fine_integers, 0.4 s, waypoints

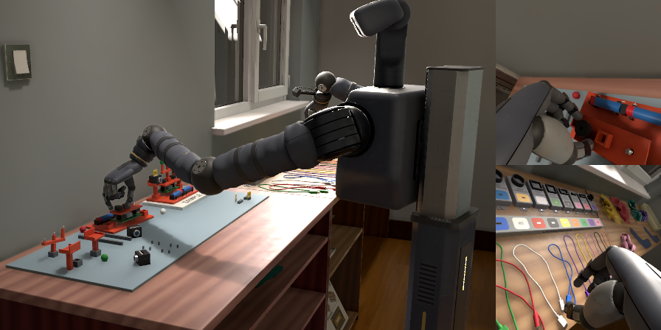R 572 -498 211, -4 -8 -100, 81 -59 1, 13, tips 15 27 124, 15 66 126, 7 44 74, -10 40 66, -22 39 60. L 726 279 75, 0 0 -100, -50 -86 0, 17, tips 15 -24 125, 15 -70 125, 7 -43 74, -10 -40 66, -21 -39 60. Base. Camera -587 1343 551, 61 -77 -21, -78 -62 2
57229,-49797,21108,27510,14027,-1137,1254,1485,2737,12447,1508,6619,12583,657,4363,7392,-1013,4025,6575,-2153,3868,5981,72628,27896,7460,-30321,8167,-14,1716,1508,-2437,12455,1515,-6959,12536,655,-4346,7396,-965,-4027,6615,-2131,-3866,5961,0,0,0

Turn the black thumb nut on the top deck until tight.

57236,-49823,21093,27510,14027,-1136,1200,1474,2720,12444,1508,6640,12579,649,4351,7377,-1017,4032,6580,-2128,3864,5985,72633,27876,7461,-29349,11167,-7,510,1510,-3237,12457,1521,-6205,12541,647,-4378,7366,-956,-4029,6558,-2106,-3870,5970,0,0,2
